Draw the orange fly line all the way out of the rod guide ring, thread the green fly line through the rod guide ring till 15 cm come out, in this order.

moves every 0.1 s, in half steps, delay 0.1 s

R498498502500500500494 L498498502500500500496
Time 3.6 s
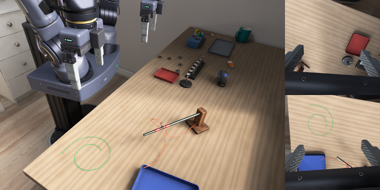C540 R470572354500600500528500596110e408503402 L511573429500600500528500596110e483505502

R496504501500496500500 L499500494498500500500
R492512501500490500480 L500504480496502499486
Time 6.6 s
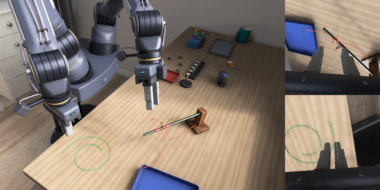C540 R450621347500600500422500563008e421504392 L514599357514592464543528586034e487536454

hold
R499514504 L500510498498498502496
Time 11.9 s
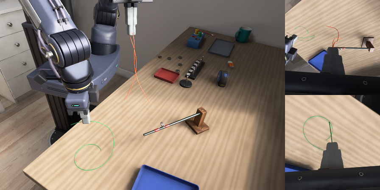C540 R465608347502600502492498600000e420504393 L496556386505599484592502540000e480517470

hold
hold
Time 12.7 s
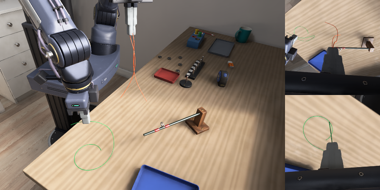C540 R465608347502600502492498600000e420504393 L496556386505599484592502540000e480517470

hold
hold
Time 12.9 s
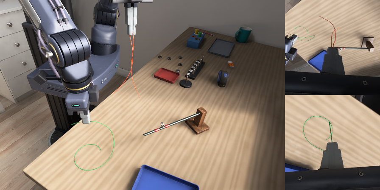C540 R465608347502600502492498600000e420504393 L496556386505599484592502540000e480517470

hold
hold
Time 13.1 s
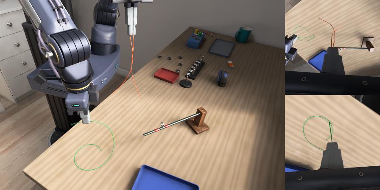C540 R465608347502600502492498600000e420504393 L496556386505599484592502540000e480517470

hold
hold
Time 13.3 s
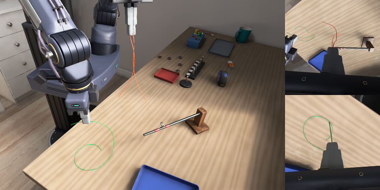C540 R465608347502600502492498600000e420504393 L496556386505599484592502540000e480517470

hold
hold
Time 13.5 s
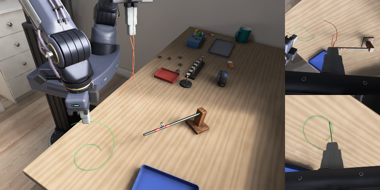C540 R465608347502600502492498600000e420504393 L496556386505599484592502540000e480517470

hold
hold
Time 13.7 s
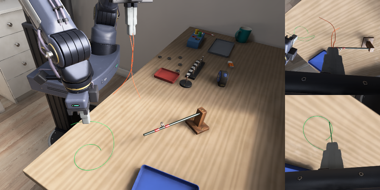C540 R465608347502600502492498600000e420504393 L496556386505599484592502540000e480517470

hold
hold
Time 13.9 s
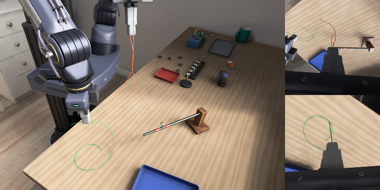C540 R465608347502600502492498600000e420504393 L496556386505599484592502540000e480517470

hold
hold
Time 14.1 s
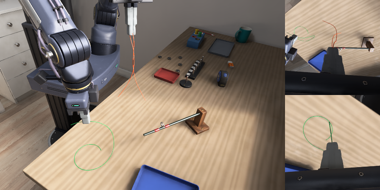C540 R465608347502600502492498600000e420504393 L496556386505599484592502540000e480517470

hold
hold
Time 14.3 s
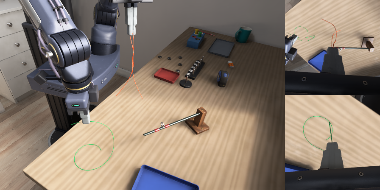C540 R465608347502600502492498600000e420504393 L496556386505599484592502540000e480517470

hold
hold
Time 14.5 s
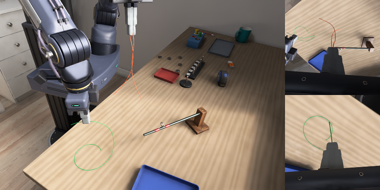C540 R465608347502600502492498600000e420504393 L496556386505599484592502540000e480517470

hold
hold
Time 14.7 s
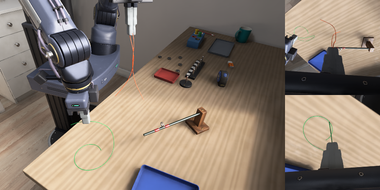C540 R465608347502600502492498600000e420504393 L496556386505599484592502540000e480517470

hold
hold
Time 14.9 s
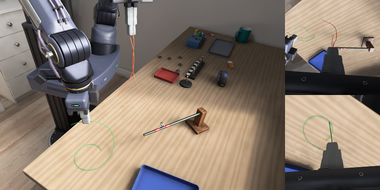C540 R465608347502600502492498600000e420504393 L496556386505599484592502540000e480517470

hold
hold
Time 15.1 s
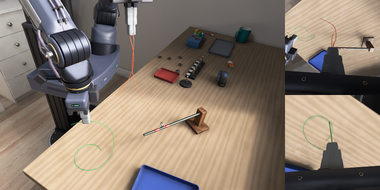C540 R465608347502600502492498600000e420504393 L496556386505599484592502540000e480517470

hold
hold
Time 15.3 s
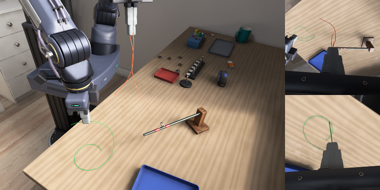C540 R465608347502600502492498600000e420504393 L496556386505599484592502540000e480517470

R502498502500506498500 L503512509502504500500
R506498501500512498500 L507526516504510501500
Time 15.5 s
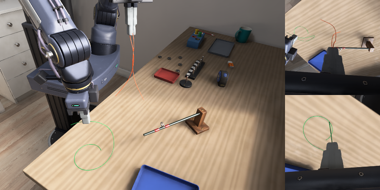C540 R466608347503600502494498600000e420504393 L496557386505599484592502539000e480517471

R510498500502520500500 L514544523508518499500
R514500499502528500500 L519560530510524500500
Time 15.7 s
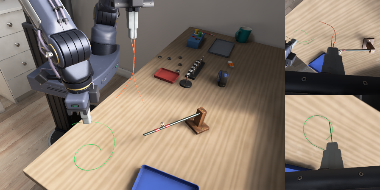C540 R467608347503600502501498600000e420504392 L497561388504599487595501533000e482517472

R516500499502534500500 L523574532514528500500
R518498499502536498500 L524578537514530500500
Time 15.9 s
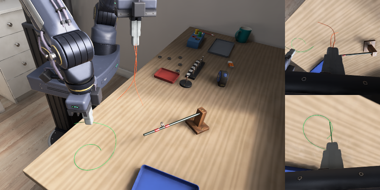C540 R469608347503600503513497599000e422504391 L500569391502600491597500523000e485517474

R518500499502536498500 L526580537514532502500
R519500497502536500500 L528580539512532502500e539514509
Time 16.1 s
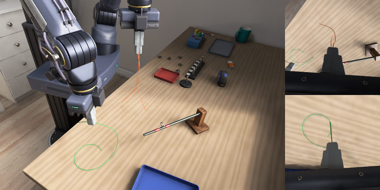C540 R471609346504600503527496596000e423505390 L503578395501600496599499511000e488518475

R521500498502536500500 L528578537508532501500
R518498499502536500500 L528576537504534501500
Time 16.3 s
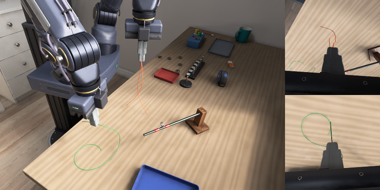C540 R473609346504600504540495592000e425505389 L506587399500600500600500499000e492519476

R516498499502536498500 L528572537500536500500
R519500497502536498500 L530572538500536500500
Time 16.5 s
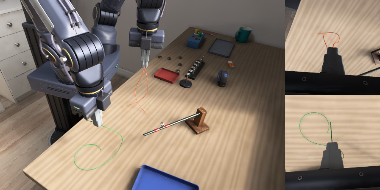C540 R475609345505600504552494585000e426505389 L509595403500600500599500485000e496520479

R518500499502536500500 L530570536500534500500
R518500499502536500500 L530574538500534500500
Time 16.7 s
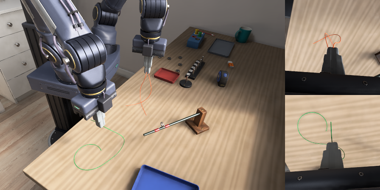C540 R477609345505600504563494578000e428506388 L513603406500600500596500473000e499521480

R518498499502536500500 L530574538498536500500
R519498497502536500500 L530572536498536500500
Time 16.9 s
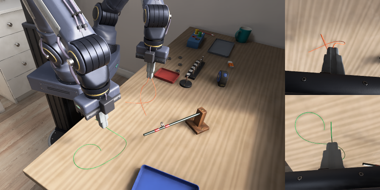C540 R479609345506600504573493568000e429506387 L516611410500600500592500460000e503523482

R518500499502536500500 L525564531500532500500
R518500499504536499500 L520554526500526500500
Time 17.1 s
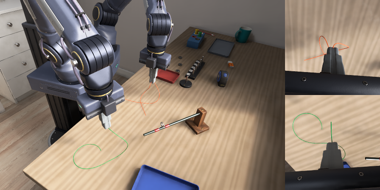C540 R482609344506600504582493557000e431506386 L519619414499600500586500449000e507525483

R517498497504536499500 L513544519500518500500
R516500499502536500500 L508538514500510498500
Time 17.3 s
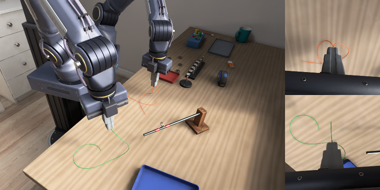C540 R484609344507600505589492546000e432507386 L521624416499600500582500442000e509527483

R516500499502532500500 L505538509
R514498499502528500500 L501538504
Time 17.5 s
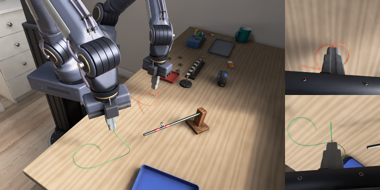C540 R485610344507600505594492534000e434507385 L521628416500600500581500441000e510529483

R510498500502522500500 L502536502
R506498501502514500500 L499528504500500500528
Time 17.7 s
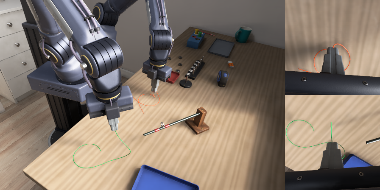C540 R487610343507600505596492526000e435507385 L522632416500600500581500441000e511530481

L497516504
R500498502500502500500
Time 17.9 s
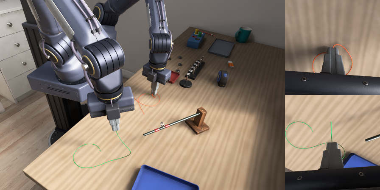C540 R487610343507600506597492523000e435507385 L521635417500600500581500441005e511531480

L500498502
hold
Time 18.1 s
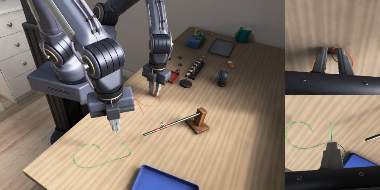C540 R487610343507600506597492522000e436507385 L521635417500600500581500441028e511531480

hold
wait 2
R502498502500506500500 L500482502
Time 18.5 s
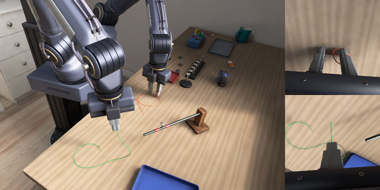C540 R487610343507600506597492522000e436507385 L521635417500600500581500441028e511531480

R506498501500512500500 L500462500498500502500
R510498500502520500500 L499444494493504503500
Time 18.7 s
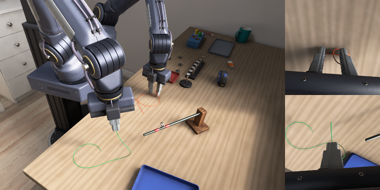C540 R488610343507600506598492519000e436507385 L522632417500600500581500441028e511530482

R514500500502526500500 L500436488489508506500
R518500501502532500500 L503426472480512511500
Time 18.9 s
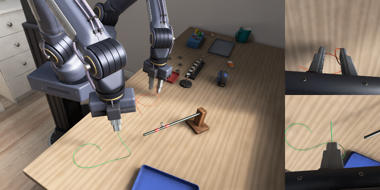C540 R489610343508600506599492511000e437508385 L521626416498600497579499439028e511528485

R518498501504536501500 L507422459473516514500
R518498499504536501500 L512438445471518515500
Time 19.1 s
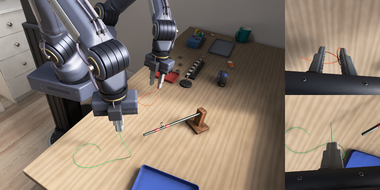C540 R491610343508600506600492502000e438508384 L522620413495599491577498437028e512527488

R518500499504536501500 L514452431469518515500
R520500500504534501500 L516466422469518513500
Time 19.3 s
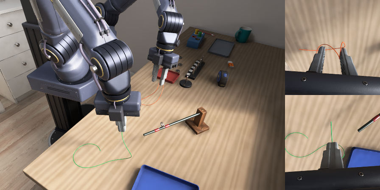C540 R493610342508599506599493485000e441509384 L524611405487597479572494431028e516530490

R518498499504536501500 L519470414467518512500
R518500501504536501500 L522472408468518511500
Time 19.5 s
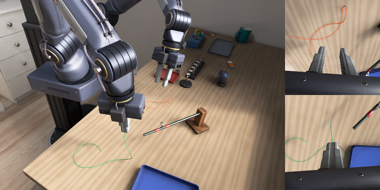C540 R496610342509599507596493472000e443509384 L526608396481593469568490427028e519536488

R518500501504536501500 L523472407466518510505
R518498499504536501500 L520474408466516510500
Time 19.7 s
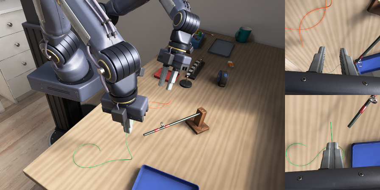C540 R498610342509599507591494459000e445509384 L528605386475588460563484424028e522543483

R518498499504536501500 L520474412466514508500
R518500501504536501500 L514480423468512507500
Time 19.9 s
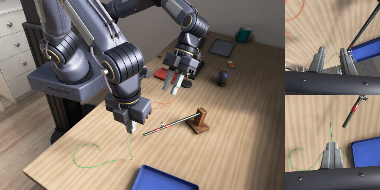C540 R500610342510599508585496447000e447510384 L531603376469582451559477423028e523550477

R518500501504536501500 L509492437471510505500
R516500503504534501500 L502512454484506501500
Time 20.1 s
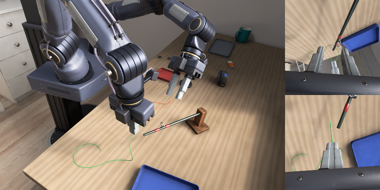C540 R502610342511599508577497436000e448510384 L532601368464575444556469423033e522556473

R514500502504532501500 L494528464
R514500502504526501500 L488532474498500500500
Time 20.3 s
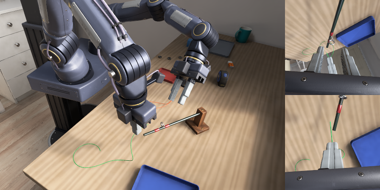C540 R504611342511599508568498427000e450511384 L533603363463572441555466424033e521560468

R513502504502518500500 L491530484
R517506509500510500500 L493516495
